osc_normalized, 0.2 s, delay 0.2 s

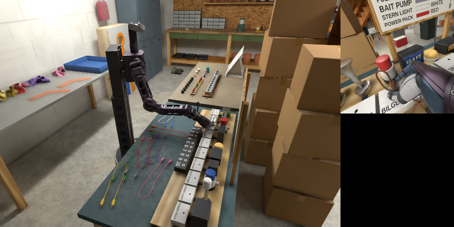R 566 -496 64, 69 40 -60, 43 -90 -11, 17, tips 14 19 105, 13 60 106, 6 36 61, -9 34 54, -18 33 49. Base. Camera 190 -1668 838, 7 86 -50, 100 -9 -2

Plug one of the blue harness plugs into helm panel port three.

[-0.131, -0.041, 0.123, 0.000, 0.000, 0.000, 0.56, 0.000, 0.000, 0.000, 0.000, 0.000, 0.000, 0.000, 0.000, 0.000, 0.000, 0.000, 0.000, 0.000, 0.000, 0.000, 0.000, 0.000, 0.000]
